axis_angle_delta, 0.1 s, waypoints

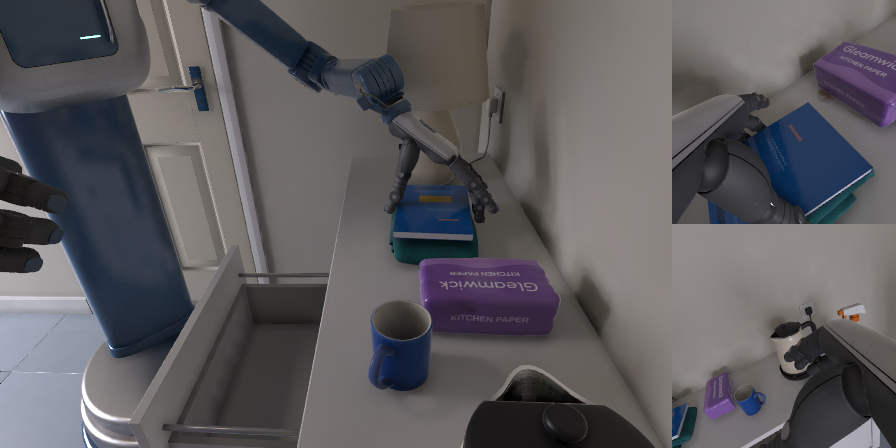R 713 -154 1151, -4 79 -61, 100 9 4, 136, tips 21 -16 175, 30 148 177, 6 149 178, -18 150 173, -40 147 146. L 650 456 866, 8 -25 -96, -86 -51 6, 136, tips 19 1 178, 37 -200 143, 2 -179 174, -30 -172 165, -54 -175 121. Camera 1152 -142 1281, -70 52 -49, 63 77 -8

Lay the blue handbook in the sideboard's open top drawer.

right position: 0.1 0.0 0.0; rotation: 0.28 0.30 0.91 0.7; thumb: 0.0 0.0 0.0; index: 0.0 0.0 0.0; middle: 0.0 0.0 0.0; ring: 0.0 0.0 0.0; little: 0.0 0.0 0.0
left position: 0.0 0.0 -0.1; rotation: 0.69 -0.72 0.00 0.1; gripper: 13.5; thumb: -0.1 0.8 -0.2; index: 0.0 0.0 0.0; middle: 0.2 1.7 0.7; ring: 0.1 1.6 0.7; little: 0.0 0.0 0.0
